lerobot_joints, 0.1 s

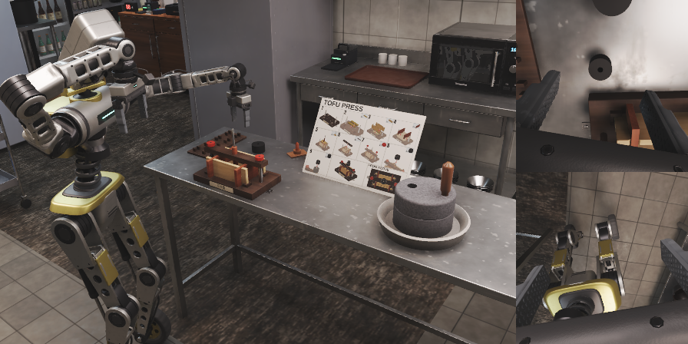R joints 150 42 -108 111 -42 98 -115, 302 -157 1260, 0 0 -100, 0 -100 0, 110. L joints 36 77 -24 91 -101 103 -120, 392 496 1014, 0 0 -100, 80 -60 0, 80. Torso joints 462. Base. Camera 1059 -1357 1760, -28 85 -45, 96 28 -6
{"right_j1.pos": 150.0, "right_j2.pos": 42.4, "right_j3.pos": -108.1, "right_j4.pos": 111.4, "right_j5.pos": -41.5, "right_j6.pos": 98.0, "right_j7.pos": -114.7, "right_grip.pos": 100, "left_j1.pos": 36.1, "left_j2.pos": 76.6, "left_j3.pos": -24.4, "left_j4.pos": 91.1, "left_j5.pos": -100.5, "left_j6.pos": 102.6, "left_j7.pos": -120.2, "left_grip.pos": 73, "t1.pos": 461.6, "forward.pos": 0.0, "left.pos": 0.0, "turn_left.pos": 0.0}

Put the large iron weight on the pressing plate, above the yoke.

{"right_j1.pos": 150.0, "right_j2.pos": 42.3, "right_j3.pos": -108.1, "right_j4.pos": 111.3, "right_j5.pos": -41.5, "right_j6.pos": 98.0, "right_j7.pos": -114.7, "right_grip.pos": 100, "left_j1.pos": 36.2, "left_j2.pos": 74.7, "left_j3.pos": -25.3, "left_j4.pos": 87.2, "left_j5.pos": -102.8, "left_j6.pos": 101.1, "left_j7.pos": -119.1, "left_grip.pos": 73, "t1.pos": 461.6, "forward.pos": -0.1, "left.pos": -0.1, "turn_left.pos": 0.0}
